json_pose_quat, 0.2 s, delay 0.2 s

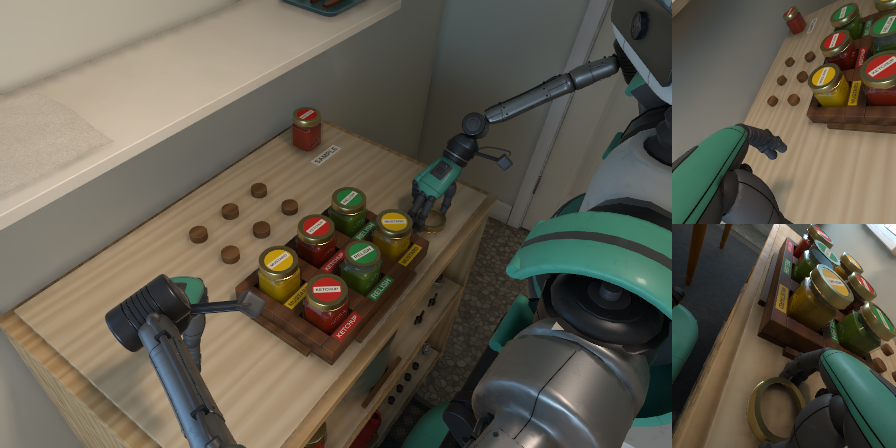R 383 -264 28, -1 1 -100, 26 96 1, 68, tips 15 8 124, 24 91 126, 6 91 125, -10 40 64, -21 39 58. L 464 338 189, 1 0 -100, -71 71 0, 90, tips 15 6 124, 23 -99 125, 6 -99 126, -10 -40 66, -22 -39 60. Base. Camera 76 574 812, 41 -60 -69, -81 -59 4
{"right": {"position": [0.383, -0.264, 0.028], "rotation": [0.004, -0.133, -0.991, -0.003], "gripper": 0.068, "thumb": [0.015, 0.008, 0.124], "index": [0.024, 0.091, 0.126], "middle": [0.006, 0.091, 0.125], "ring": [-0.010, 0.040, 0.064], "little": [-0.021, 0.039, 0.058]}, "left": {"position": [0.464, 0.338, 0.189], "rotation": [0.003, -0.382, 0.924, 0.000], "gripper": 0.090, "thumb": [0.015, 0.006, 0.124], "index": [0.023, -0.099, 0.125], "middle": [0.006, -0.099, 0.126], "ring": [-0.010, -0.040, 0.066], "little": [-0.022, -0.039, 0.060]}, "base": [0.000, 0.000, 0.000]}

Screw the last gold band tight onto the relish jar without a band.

{"right": {"position": [0.383, -0.264, 0.035], "rotation": [0.004, -0.129, -0.992, -0.003], "gripper": 0.052, "thumb": [0.017, 0.041, 0.119], "index": [0.023, 0.073, 0.125], "middle": [0.005, 0.072, 0.123], "ring": [-0.010, 0.040, 0.060], "little": [-0.021, 0.040, 0.055]}, "left": {"gripper": 0.091, "thumb": [0.016, 0.006, 0.125], "index": [0.024, -0.099, 0.125], "ring": [-0.010, -0.040, 0.065], "little": [-0.021, -0.039, 0.060]}}
